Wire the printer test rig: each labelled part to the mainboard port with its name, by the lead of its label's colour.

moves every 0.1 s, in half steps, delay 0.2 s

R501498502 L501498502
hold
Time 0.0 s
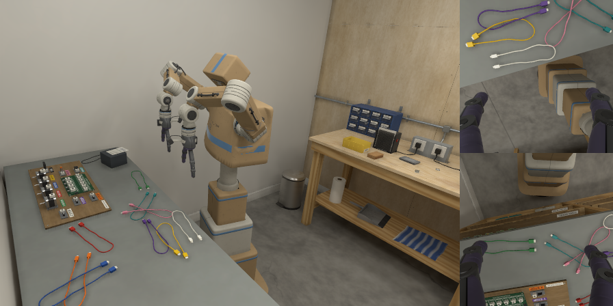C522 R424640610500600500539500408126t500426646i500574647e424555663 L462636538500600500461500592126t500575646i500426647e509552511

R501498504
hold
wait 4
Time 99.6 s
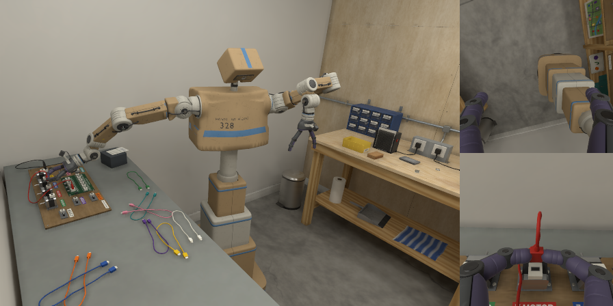C522 R289677567426540446441500581010t500487629i500514630e377605593 L598629599500600500408500462126t500575646i500426647e631554641

R500510502
R501506502
hold
R501500502
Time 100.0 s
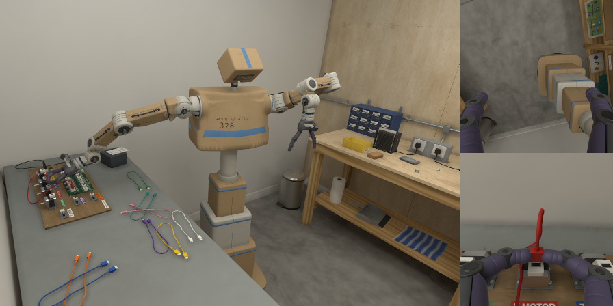C522 R289681567425539446441500581010t500487629i500514630e377609594 L598629599500600500408500462126t500575646i500426647e631554641

R501502502
R501502502
R501504502
R501504502t500514491
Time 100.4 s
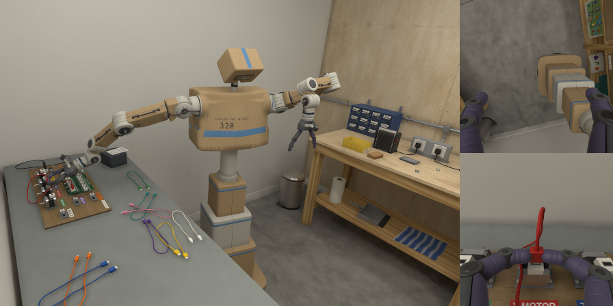C522 R289682567425539446441500581010t500487629i500514630e377610594 L598629599500600500408500462126t500575646i500426647e631554641

R501506502502500499500
R500506502503500497500
R500508502503500497500
R501510502503500497500
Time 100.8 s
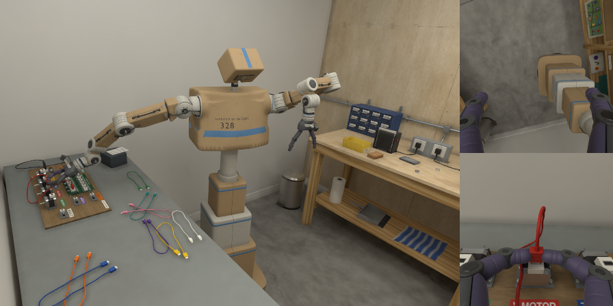C522 R289682567425539446441499581010t500487629i500514630e377610594 L598629599500600500408500462126t500575646i500426647e631554640

R501510502503500495500
R501510502
R500512502501500494500
R501514502
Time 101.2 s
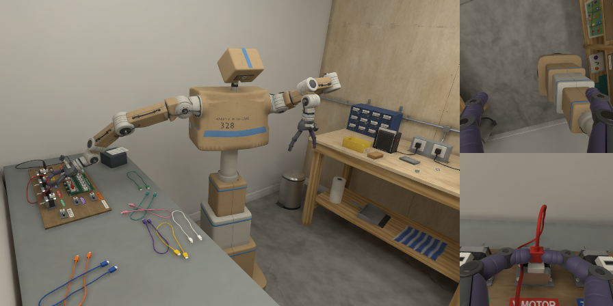C522 R289683567426542447441499581010t500487629i500513629e377610594 L598629599500600500408500462126t500575646i500426647e631554640

R500514502503500495500
R500512502
R500512502503502497500
R500514502501502496500
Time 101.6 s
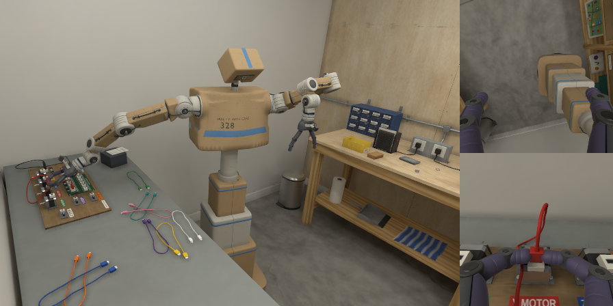C522 R289684567428545447441499581010t500487629i500513629e377611595 L599629599500600500408500462126t500575646i500426647e631554640

hold
hold
R501506502t500511494i500481488
R501500502t500504498i500492497
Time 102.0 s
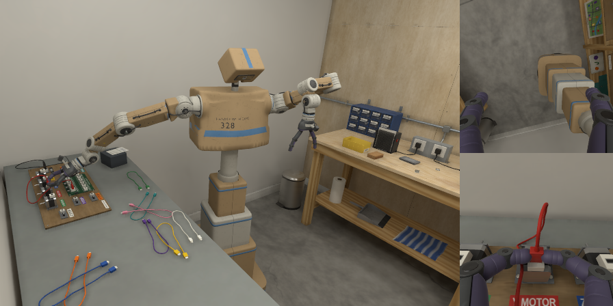C522 R289684567428545448441499581010t500486629i500513629e377611595 L599629599500600500408500462126t500575646i500426647e631554640

R501500502500500498500t500499500i500501500
Rt500497500i500503500
R507496506t500495501i500505500
R514490510t500494501i500506501
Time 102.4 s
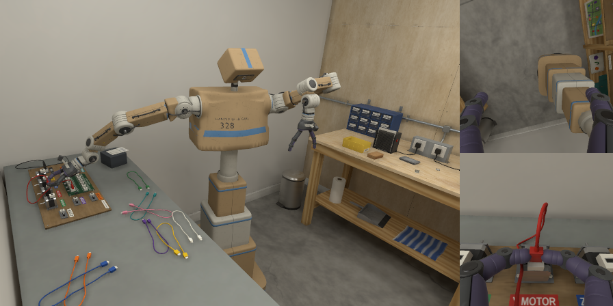C522 R289684567428546448441499581012t500485629i500514629e377609594 L598629599500600500408500462126t500575646i500426647e631554640

R521480515
R522474518t500498500
R515480514
R507490506
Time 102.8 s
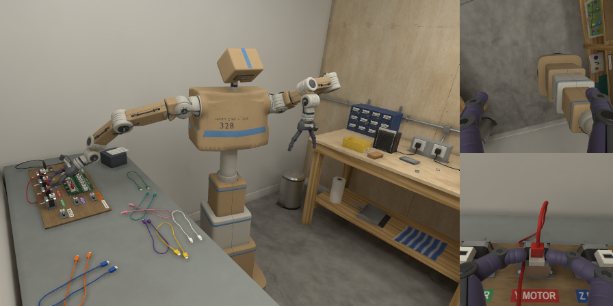C522 R291682569428547448441499581024t500479630i500520630e376604592 L598629599500600500408500462126t500575646i500426647e631554641

hold
hold
R505486505
R507474504498500500500
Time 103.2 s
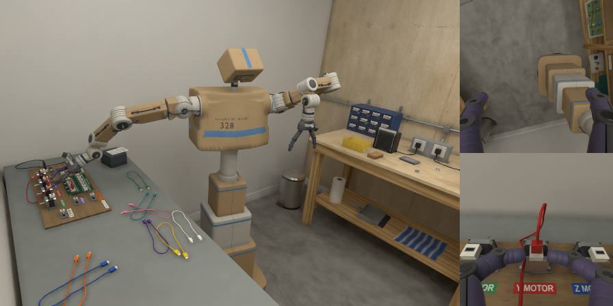C522 R293681570428547448441499581025t500479630i500521630e376603592 L598629599500600500408500462126t500575646i500426647e631554641

R511458488495502497500
R514448468491504494500
R517440438484508488500
R519438416478510482500
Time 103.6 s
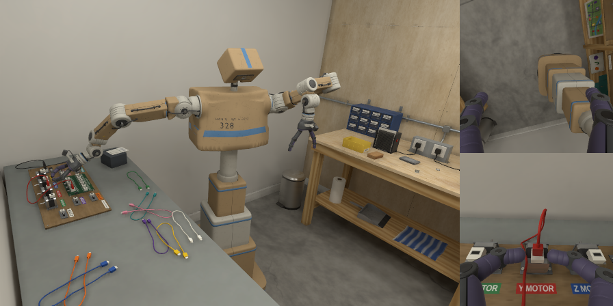C522 R294675568428546448442502582025t500479630i500521630e376595590 L598629599500600500408500462126t500575646i500426647e631554641

R526442405471512474500
R531450407467514467500
R544464406463518460500
R555484413464520454500
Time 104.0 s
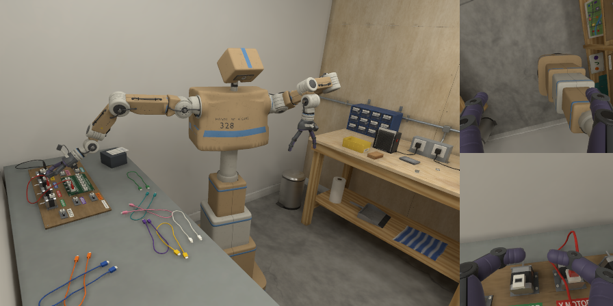C522 R299664550431548446451524584025t500479630i500521630e377580589 L598629599500600500408500462126t500575646i500426647e631554641

R566508417465524448500
R572528427468524445500
R578544435474522448500
R580554442479520452500
